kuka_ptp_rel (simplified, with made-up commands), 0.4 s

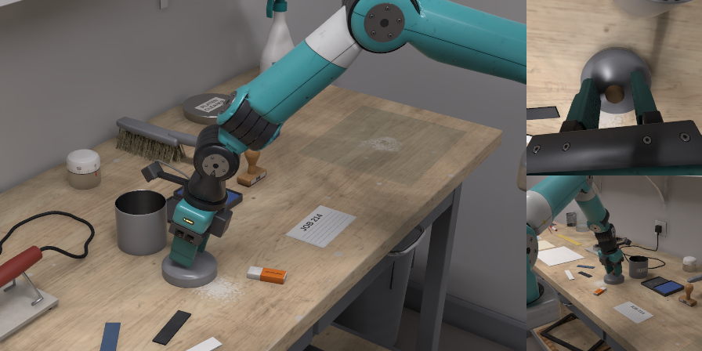R joints -36 65 77 6 24 19, 732 230 924, 26 6 -96, 24 -97 0, 38. Torso joints 812. Camera -17 1156 1683, 49 -74 -47, -83 -56 3

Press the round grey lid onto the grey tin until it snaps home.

GRIP(0.1)
